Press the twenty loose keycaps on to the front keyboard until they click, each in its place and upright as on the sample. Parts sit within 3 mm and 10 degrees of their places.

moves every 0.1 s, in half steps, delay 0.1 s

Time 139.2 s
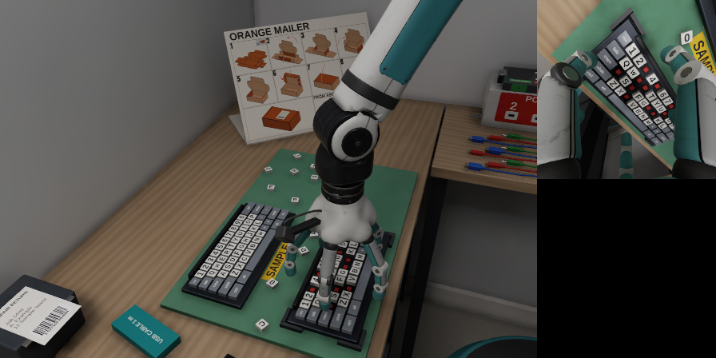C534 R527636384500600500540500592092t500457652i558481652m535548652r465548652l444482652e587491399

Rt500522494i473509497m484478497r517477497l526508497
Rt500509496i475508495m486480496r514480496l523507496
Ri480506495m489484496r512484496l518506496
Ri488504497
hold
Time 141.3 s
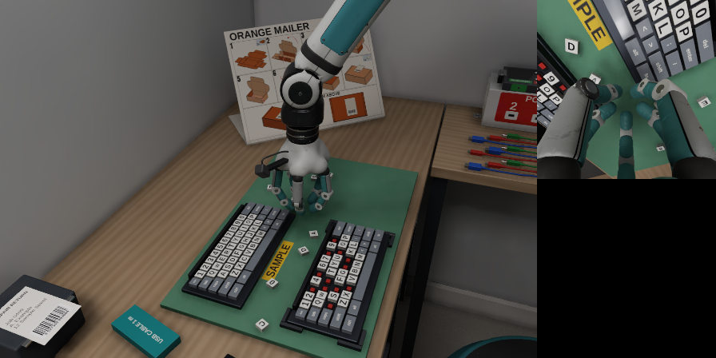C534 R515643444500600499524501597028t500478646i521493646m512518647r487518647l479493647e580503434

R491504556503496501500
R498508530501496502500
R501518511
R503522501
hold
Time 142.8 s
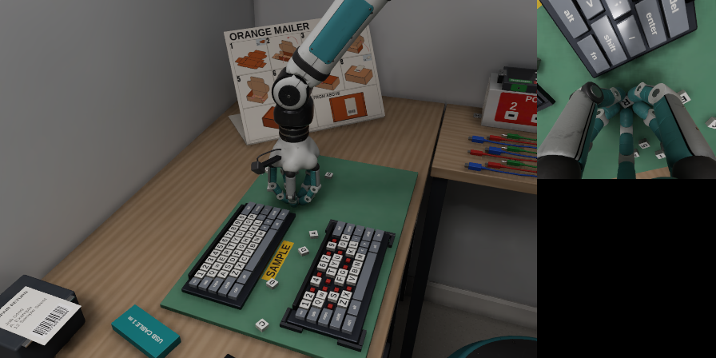C534 R513650454500600500522500598018t500483646i515495646m509514646r490513646l484495646e579511438

Rl501500500
hold
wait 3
R503496501
R503486501
R504472498t500501499i499500499l501500499
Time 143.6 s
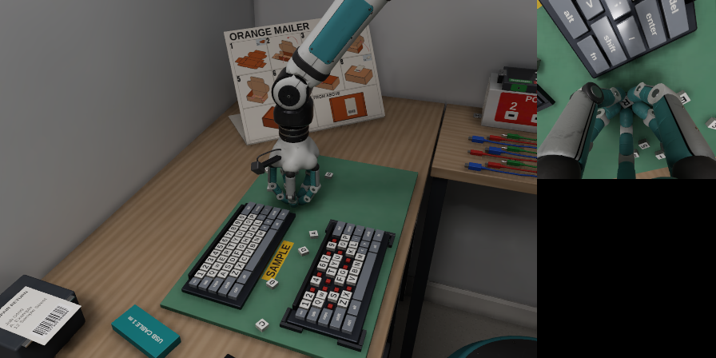C534 R513650454500600500522500598017t500483647i515495647m509513646r490513647l485495647e579511438

R504458495500498500500t500502499r501499500
R506460486500490500500
R508472467500478500500
R512486444500464500500r501499499
R514492423500450500500
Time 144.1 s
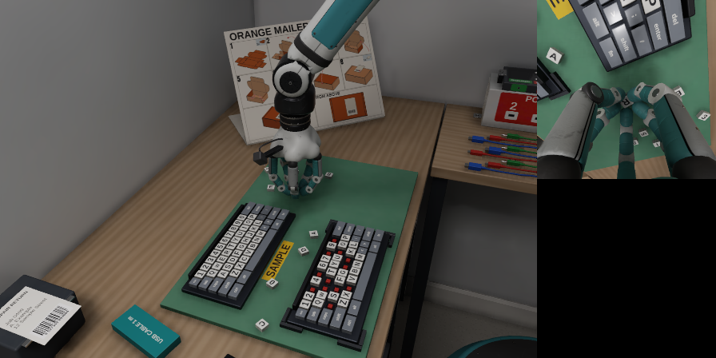C534 R514642449500600500510500599017t500484646i515495646m509513646r490513647l485495646e580503434

R519496409500442500500
R520498402498438501500
R521498401498436501500
R519496401500436500500
R519498401499436498500
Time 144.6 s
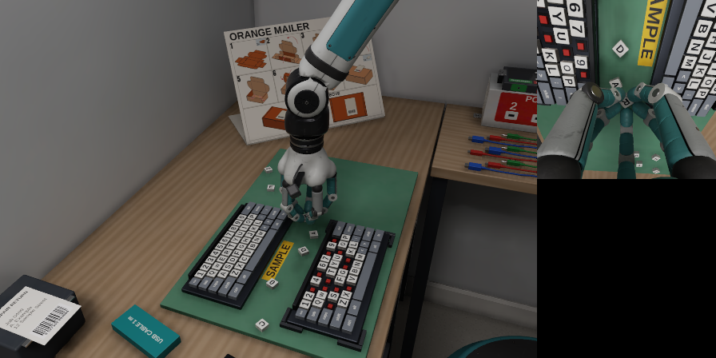C534 R518642424500600500456500590017t500484647i515495646m509513646r491513647l485495646e581498420

R520500402499436498500
R519500405498438501500
R517500410498442501500
R515502425498452501500
R513504446500464500500
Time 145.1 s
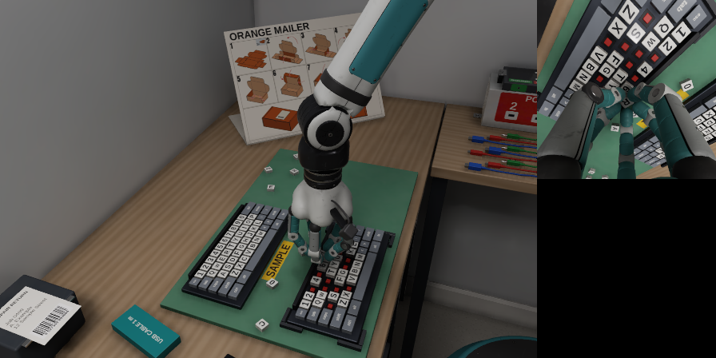C534 R523642398500600500414500551017t500484647i515495646m509513646r491513647l485495646e582497406

R509504469500478500500
R504502487
R504500498
hold
hold
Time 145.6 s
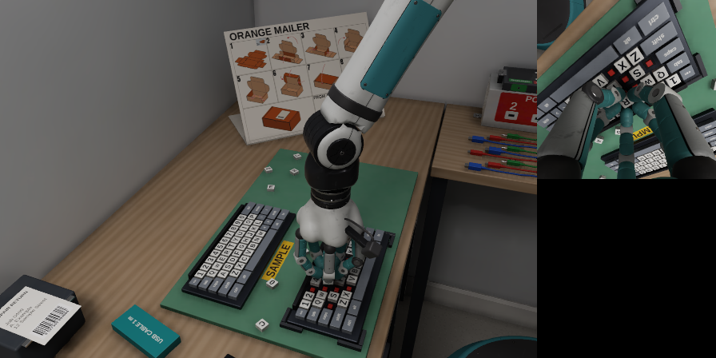C534 R524644392500600500408500539017t500484647i515495646m509513646r491513647l485495646e582498403

R503498501
hold
R503502501
R503506501
R504508503
R504506503
R503502501
